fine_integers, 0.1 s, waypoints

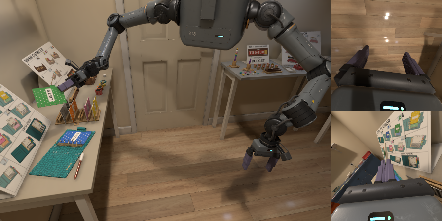R 547 -546 975, 99 4 -10, -1 -87 -50, 2. L 413 355 746, 15 -5 -99, 42 -90 11, 94. Base. Camera 1033 215 1361, -76 -35 -55, -42 91 1
54728,-54595,97502,-20248,4985,-18136,203,41255,35533,74601,29784,6652,2054,9400,0,0,0

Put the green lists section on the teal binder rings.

55615,-52877,97123,-19761,6101,-18230,13,41291,35521,74640,29778,6650,2056,9400,-1,5,3
